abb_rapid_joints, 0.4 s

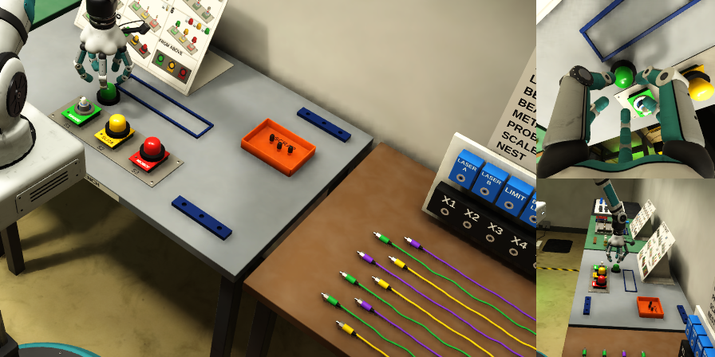R joints -31 58 89 0 33 -158, 552 297 83, 0 0 -100, -99 -15 0, 58, tips 0 -37 146, 35 -12 147, 22 30 146, -22 30 147, -35 -12 146. Torso joints 881. Base. Camera -356 -773 1214, 59 36 -72, 63 -77 13
MoveAbsJ [-31.0,57.8,89.1,-0.1,33.2,-157.7], vmax, fine, tool0;
g_MoveTo 58.0;
Set_thumb [0.0,-36.9,146.5];
Set_index [34.9,-11.6,146.6];
Set_middle [21.9,29.9,146.4];
Set_ring [-21.9,29.9,146.6];
Set_little [-34.9,-11.5,146.5];
Set_torso [881.5];
Set_base [0.0,0.0,0.0];

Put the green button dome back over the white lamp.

MoveAbsJ [-30.8,58.8,87.3,-0.1,33.9,-166.7], vmax, fine, tool0;
g_MoveTo 57.9;
Set_thumb [0.0,-37.4,146.2];
Set_index [35.0,-11.7,146.6];
Set_middle [21.9,29.4,146.2];
Set_ring [-22.1,30.0,146.6];
Set_little [-35.3,-11.9,146.4];
